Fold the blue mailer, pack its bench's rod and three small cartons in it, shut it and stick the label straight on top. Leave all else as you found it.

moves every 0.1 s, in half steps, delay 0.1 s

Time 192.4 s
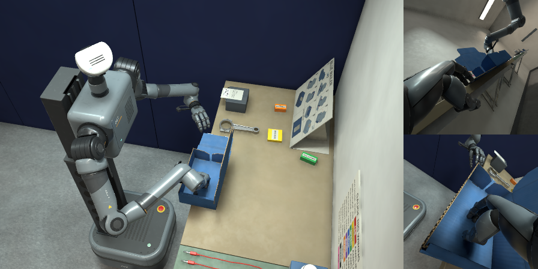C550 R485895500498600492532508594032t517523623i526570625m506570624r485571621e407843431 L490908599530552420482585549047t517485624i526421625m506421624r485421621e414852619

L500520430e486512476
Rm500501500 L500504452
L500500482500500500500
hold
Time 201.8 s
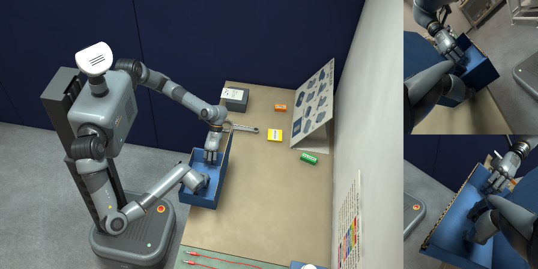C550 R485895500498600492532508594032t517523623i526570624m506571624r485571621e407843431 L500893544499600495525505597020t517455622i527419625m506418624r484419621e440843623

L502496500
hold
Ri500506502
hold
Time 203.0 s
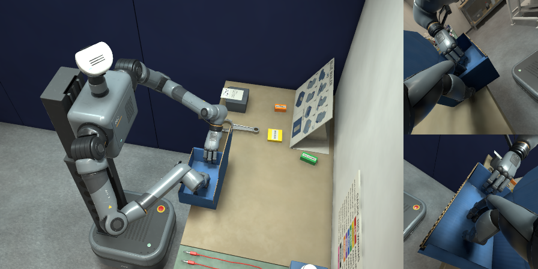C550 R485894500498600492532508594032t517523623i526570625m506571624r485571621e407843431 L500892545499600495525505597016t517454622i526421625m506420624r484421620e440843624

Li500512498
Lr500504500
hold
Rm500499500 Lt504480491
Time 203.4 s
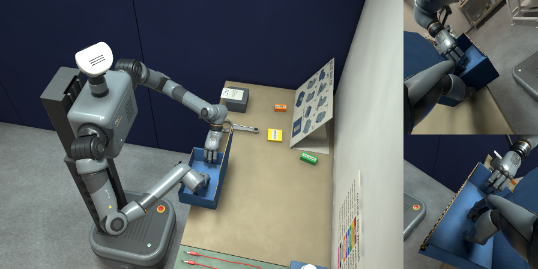C550 R485895500498600492532508594032t517523623i526571624m506571624r485571621e407843431 L500892545499600495525505597015t517453622i526422624m506421624r485421621e441843624

Ri501506502
Rm500499501 L500494500r500504499
Lt503479490i500512498m500507498r500504499
Ri501507502 L502494500i500512498r500504499
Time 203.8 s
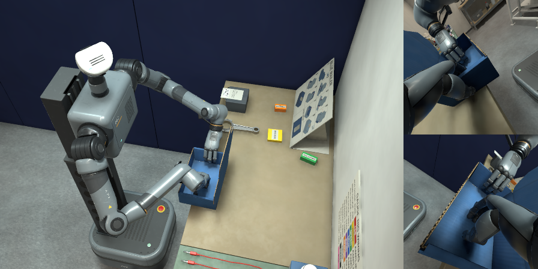C550 R485894500498600492532508594031t517523623i526570624m506570624r485571621e407843431 L500892545499600495525505597013t517452622i526422624m506422624r485422621e440843624

L502494500i500512498m500507498
Lt504480491r500503500
Rm500501500 Li500511498r500503500
Ri501508502 Lt504480491i500511498r500503500
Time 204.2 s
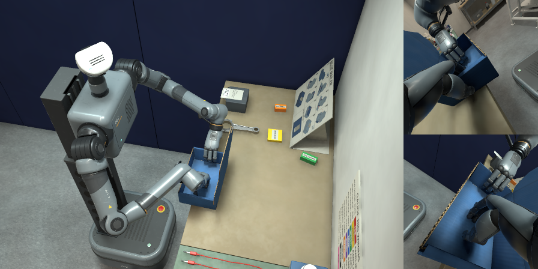C550 R485894500498600492532508594031t517523623i526570624m506570625r485571621e407843431 L500892545499600495525505597010t517451622i526424624m506423624r485423620e441843624

Lt504480491i500511498m500507499r500503499
Lt504480491i500511498r500504499
Lt504479491i500511498r500503499
Li500511498m500506498
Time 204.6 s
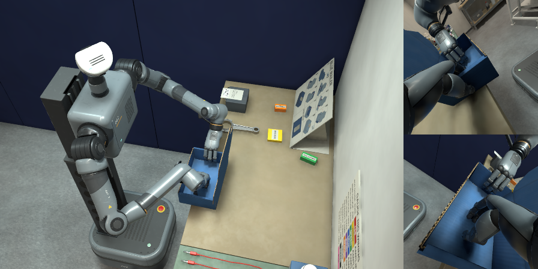C550 R485894500498600492532508594031t517523623i526570625m506571625r485571621e407843431 L500892546499600495525505597007t517450622i526426624m506425624r485425620e440843624

Ri501509501 Li500510498r500502500
Lt504479490i500510498m500506498
Li500510498r500502500
Li500509498m500505499r500502500
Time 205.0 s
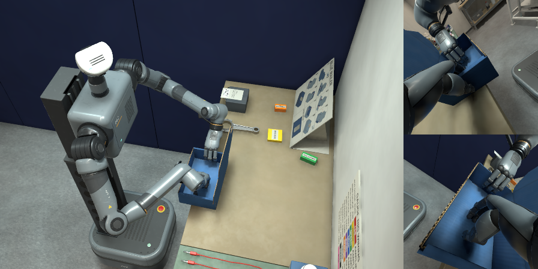C550 R485894500498600492532508594031t517523623i526570625m506571625r485571621e407843431 L500892546499600495525505597004t517449622i526428624m506427623r485426620e440843624

Ri501509502 Li500509498
Li500509498r500503500
Ri501510502 L500498496i500509498
L500502494i500509498
L500506494t503479490i500509498
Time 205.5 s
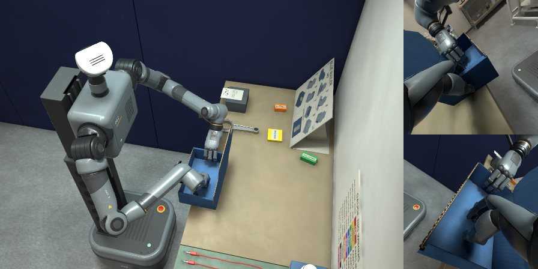C550 R485894500498600492532508594032t517523623i526570625m506571625r485571621e407843431 L500892546499600495525505597004t517449622i526428624m506428624r485427620e440843624

L498508494i500509498r500503500
Ri501510501 L498510494i500509498
Li500509498
Li500509498r500503499
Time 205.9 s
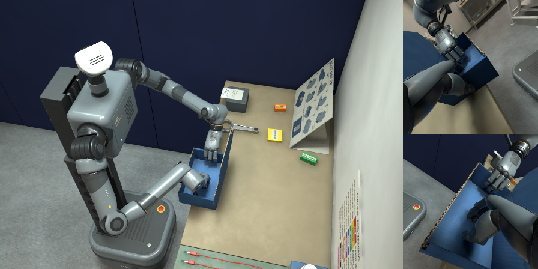C550 R485894499498600492532509594032t517523623i526570625m506571625r485571621e407843431 L500893546499600495525505597004t516449623i526429624m506428624r485428621e440843624

Lt504479490i500509498r500504499
Li500509498
L498508494t502488495i500505499m500502499r500502500
L498506492t500499500i500501500m500501500r500500501
L498504490t500501500i500499500m500499500r500499500
L498504490t500501499i500498500m500498500r500498500
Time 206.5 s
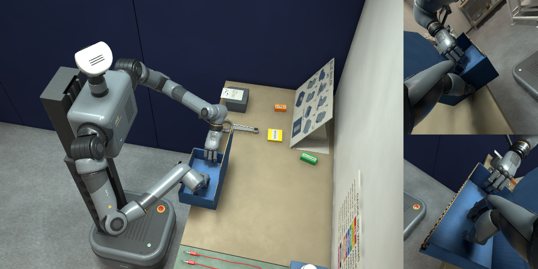C550 R485895499498600492532509594032t517523623i526571625m506571625r485571621e407843431 L500893545499600494525506597005t516451623i526429624m506428623r485428621e440843623

L498502492t500499499i500497500m500496500r500497500
L498502492t500499498i500496500m500496500r500496500
L498488494t501509499i501491501m500492501r499492500
L498462494t501518498
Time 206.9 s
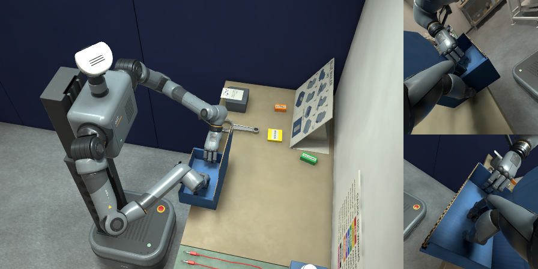C550 R485895499498600492532509594032t517523623i526571625m506571625r485571621e407843431 L500892544499600495525505597015t516458624i526427624m506425623r485425621e441843623

L498436494t502518497i500495501m500496501r500497500
L500422498t501517499i500501500m500501500r500501500
Ri501508501 L504432508504500500500t500507501i500503500m500503500r500504500
L508462526508500500500t499502502i500504500m500504500r500504500
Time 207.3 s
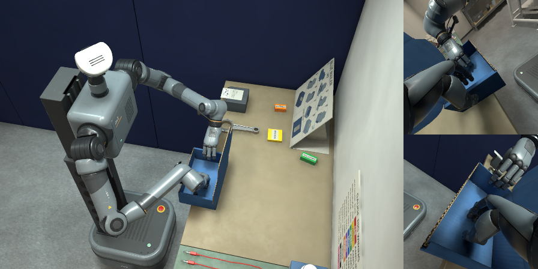C550 R485895499498600492532508594033t517523623i526572625m506571625r485571621e407843431 L499880543499600495525505597040t517476622i527419625m506419625r484420621e443841625

L510490532510500500500i500504500m500504500r500505500
L506508518t500498500i500504500m500504500r500505500
Ri501507502 L504518504t500499500i500504500m500504500r500505500
L502522500i500505500m500505500
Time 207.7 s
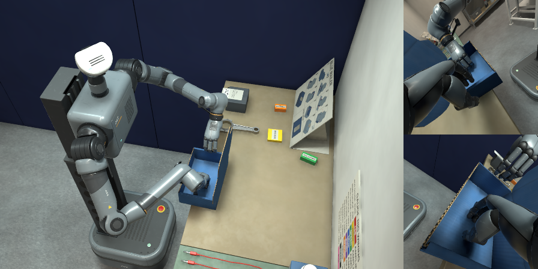C550 R485895499498600492532508594032t517523623i526571624m506571625r485571621e407843431 L500876548500600500525500597037t517478624i526424625m506424624r485425621e444838627

L502522500r500502500
L502528502i500503500m500504500
L502530504502500500500i500502500m500503501
L504528508
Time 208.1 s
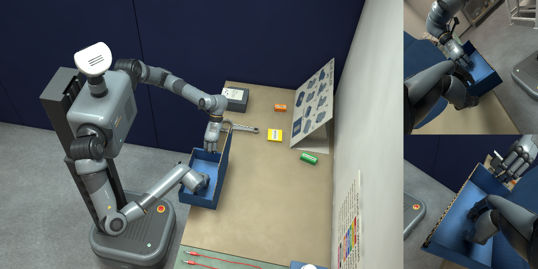C550 R485894499498600492532508594033t517523623i526572625m506571625r485571621e407843431 L500878547500600498526501597032t517477624i526429625m506429623r485429621e444839627

Ri501506501 Lm500501503
hold
Ri500505500
Lm500500503
L504528510m500500504
L504530510m500499504
Ri500504501
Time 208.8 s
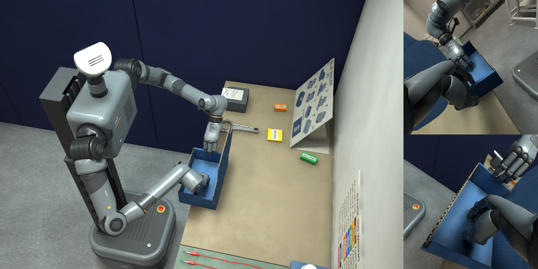C550 R485895499498600492532508594033t517523623i526572624m506571625r485571621e407843431 L500878546501600497526503597030t517477624i526430625m506431623r485429621e443839627

Li500499500m500498504
Ri500503501
Lm500497505
Ri500503501 L506524512
L506514512m500496505
R506518490i500502501 L504504510
R524516470e510498502 L504494506
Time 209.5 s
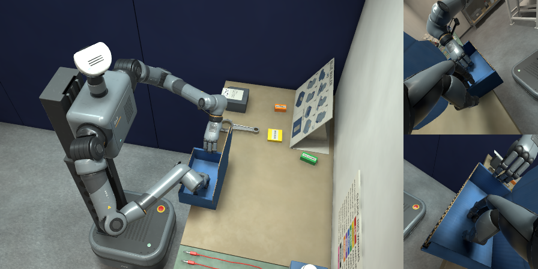C550 R485895499498600492532508594032t517523623i526571624m506571625r485571621e407843432 L500877547501600497526502597032t517477624i526429625m506429626r485429621e443839627

R542516450 L510484500m500499501
R552516440 L530474488m500501499
R552516438i500499501 L550468478m500502498
R552516438i500498501 L566466470m500502497
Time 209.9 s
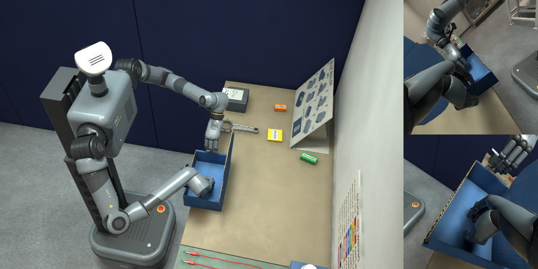C550 R492895493497600492531508595034t517523623i526574625m506571625r485571621e411841431 L503874547500600499525500597033t517477624i526429625m506427628r485429621e446838626

R550518440i500497500 L560472474
R550518440i500496500 L534486484m500501498
R544514448i500496499 L510498496
R532506460i500496500 L502502500
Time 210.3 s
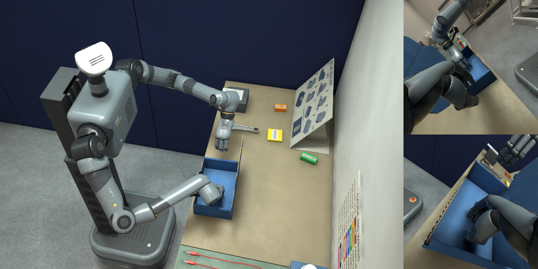C550 R503895482497600492531508595033t517523623i526573625m506571625r485571621e417838431 L513868543500600500525500597032t517477624i526429625m506429625r485429621e456835620

R520494472i500496500
R510480486i500497500
R504476496i500499499
R498486500i500501499
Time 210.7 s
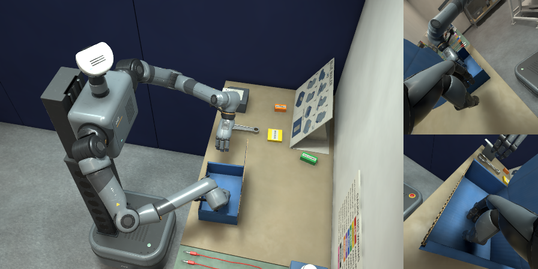C550 R508893476497599490532510594031t517523623i526569625m506571625r485571621e420836430 L514868542500600500525500597031t517477624i526429625m506429624r485429621e456835620

Ri500502500
hold
hold
hold
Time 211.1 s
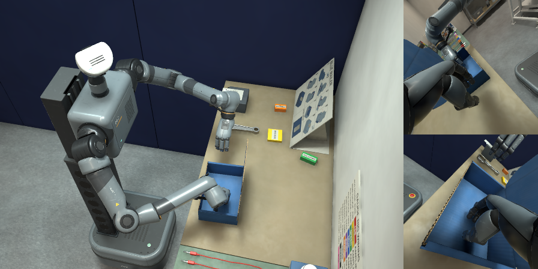C550 R507891476497599490532511594032t517523623i526570625m506571625r485571621e420835430 L514868542500600500525500597031t517477624i526429625m506429624r485429621e456835620

hold
hold
hold
R500454500
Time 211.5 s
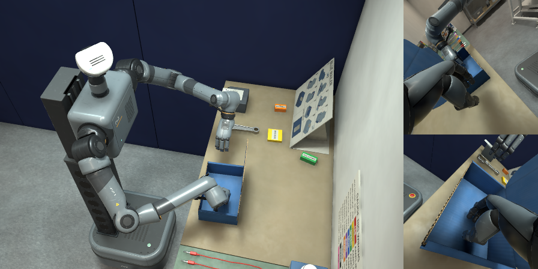C550 R507891476497599490532511594032t517523623i526571625m506571625r485571621e420835430 L514868542500600500525500597031t517477624i526429625m506429624r485429621e456835620

R500410496
R496406470506494498500 L498500502
R492428440510486498500
R488454414514480498500
